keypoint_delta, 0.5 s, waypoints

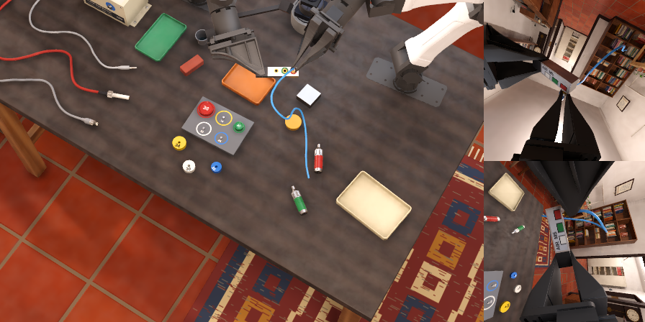R 24 1476 869, 26 34 -90, -2 -93 -36, 21. L 97 1451 867, -61 3 -80, 78 20 -59, 8. Camera 1799, -1 91 41, 100 1 0

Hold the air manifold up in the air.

R472514471557483519559502527 L523516476448480544468480542
